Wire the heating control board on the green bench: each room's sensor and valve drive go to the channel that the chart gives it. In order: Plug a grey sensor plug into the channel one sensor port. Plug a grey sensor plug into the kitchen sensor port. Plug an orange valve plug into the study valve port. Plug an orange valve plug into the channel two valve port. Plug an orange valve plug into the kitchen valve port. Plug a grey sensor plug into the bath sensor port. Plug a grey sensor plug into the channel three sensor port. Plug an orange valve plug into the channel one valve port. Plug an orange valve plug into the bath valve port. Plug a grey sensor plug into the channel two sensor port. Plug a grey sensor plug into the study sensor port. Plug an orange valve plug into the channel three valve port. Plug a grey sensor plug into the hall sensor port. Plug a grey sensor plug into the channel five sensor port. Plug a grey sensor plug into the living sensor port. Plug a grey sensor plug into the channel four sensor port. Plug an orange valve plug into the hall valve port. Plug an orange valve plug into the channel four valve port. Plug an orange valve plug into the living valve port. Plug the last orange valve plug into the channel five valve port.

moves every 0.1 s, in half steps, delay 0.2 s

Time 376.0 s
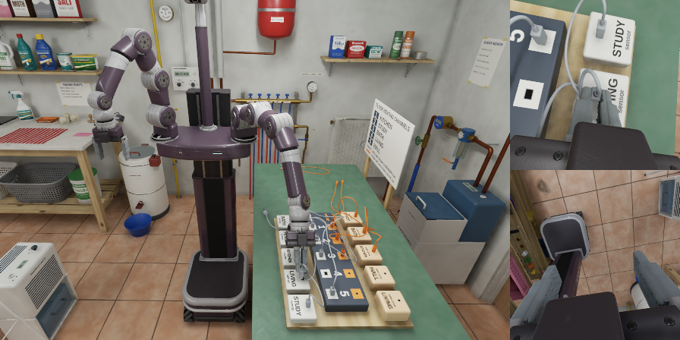C529 R360631502500600500400500500094e385526545 L539691414502579439400501498012e521589487

L515498502
L514498503
L501498502
L488502503
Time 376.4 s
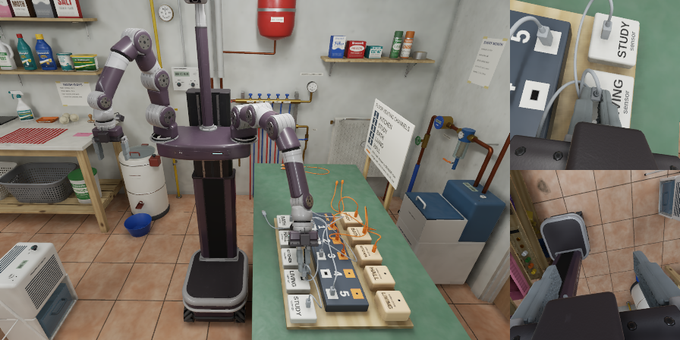C529 R360631502500600500400500500094e385526545 L541691414501579439400500499012e522589487

L487502501
hold
hold
L499496503
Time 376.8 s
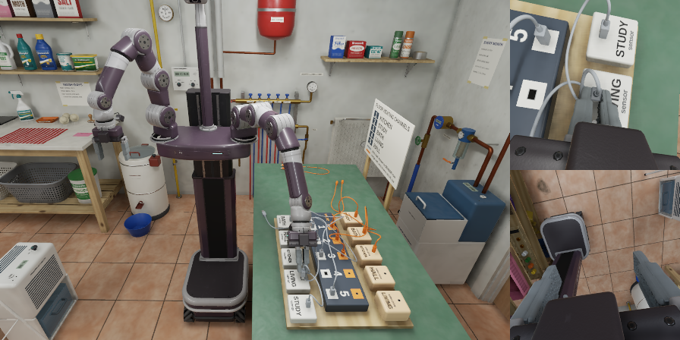C529 R360631502500600500400500500094e385526545 L540691414501579439400500498012e522589487

hold
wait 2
L508498505
L518498505500502500500
L520498506
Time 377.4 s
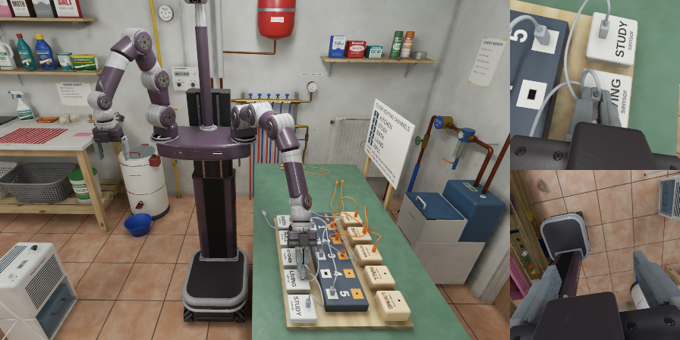C529 R360631502500600500400500500094e385526545 L540691414501579439400500498012e522589487

L520498506
L521502508
L520500506
L511498507
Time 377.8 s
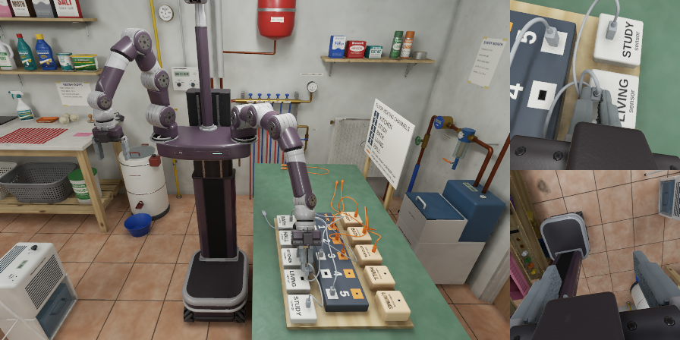C529 R360631502500600500400500500094e385526545 L544690415500579439400500499012e524590488

L501498509
L490498504
L483496499
L478498495
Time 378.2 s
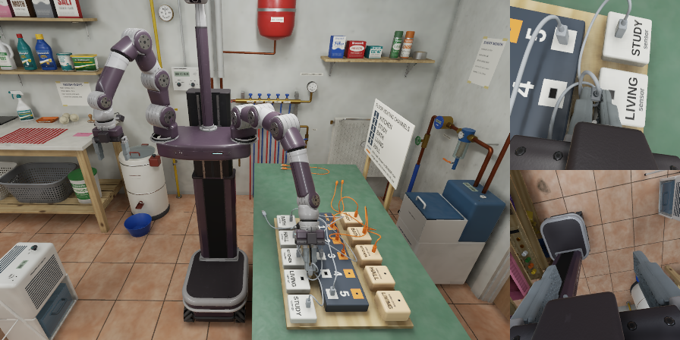C529 R360631502500600500400500500094e385526545 L547691416500579439400500499012e526590489

L475502494
L476502496
L479500497
L487498499
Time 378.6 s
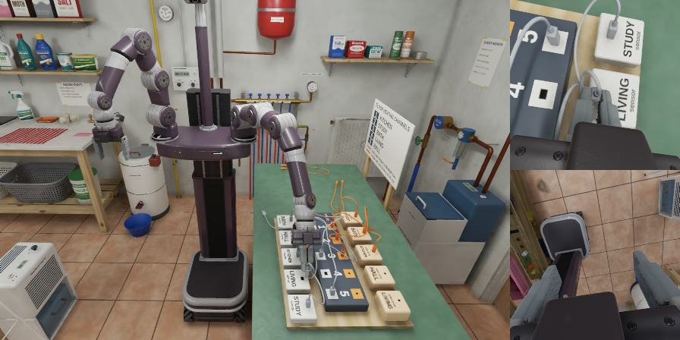C529 R360631502500600500400500500094e385526545 L543690415501579439400500499012e524590488

hold
hold
L499498503
hold
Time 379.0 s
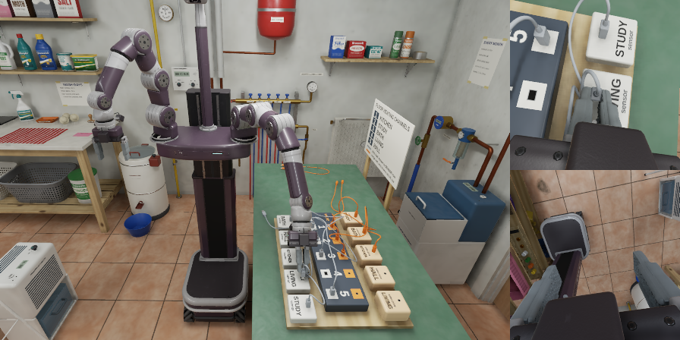C529 R360631502500600500400500500094e385526545 L540691414501579439400500499012e522589487

L498498501
L498500501499498498500
L499504503
L499508503
L499510503
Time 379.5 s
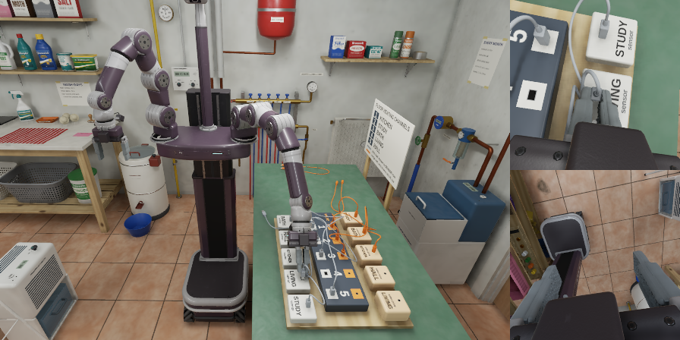C529 R360631502500600500400500500094e385526545 L540691414501579439400500499012e522590487

L499512503
L499514503
L499516503
L499518503
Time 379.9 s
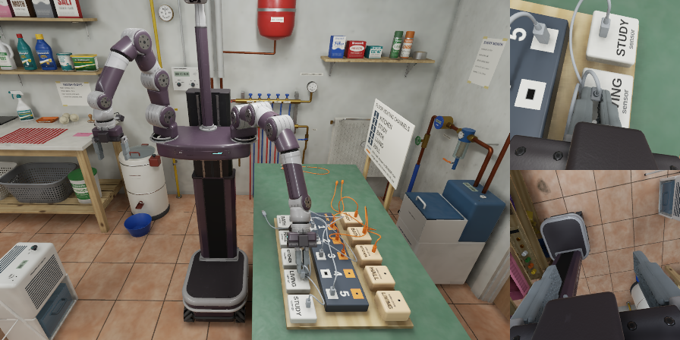C529 R360631502500600500400500500094e385526545 L540692414502578438400501498012e522591487

L498516504
L498518504503500501500
L499522506
L499524506
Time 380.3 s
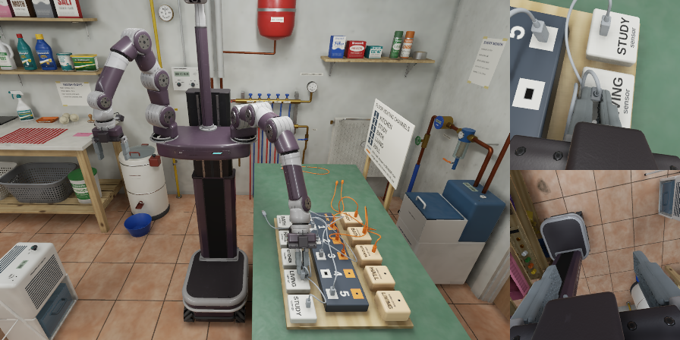C529 R360631502500600500400500500094e385526545 L540693414502578437400501498012e522593487

hold
hold
hold
L498508504
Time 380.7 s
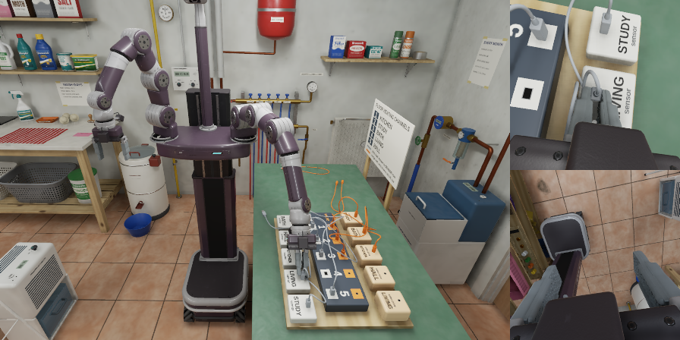C529 R360631502500600500400500500094e385526545 L540694414502578438400501499012e522593487

L499502503503500501515
L499500503
hold
hold
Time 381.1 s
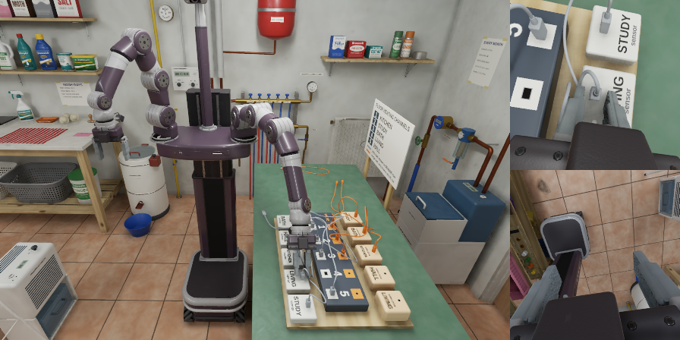C529 R360631502500600500400500500094e385526545 L540694414501579438400501499027e522593487

L500496507
L499478522
L496452535
Re498500497 L496416538e500408519
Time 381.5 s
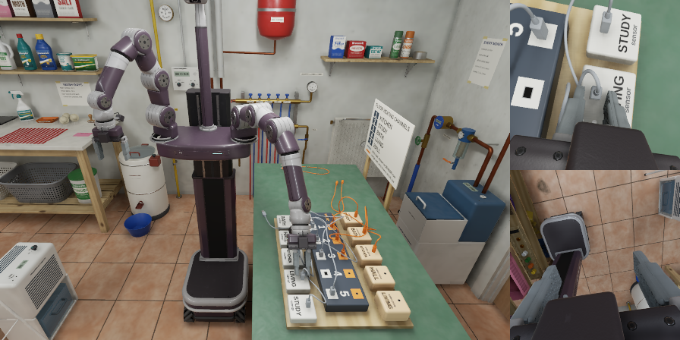C529 R360631502500600500400500500094e385526545 L540694415501579439400501499027e522593487

L495390534
L495380522
L496384509
L498400504
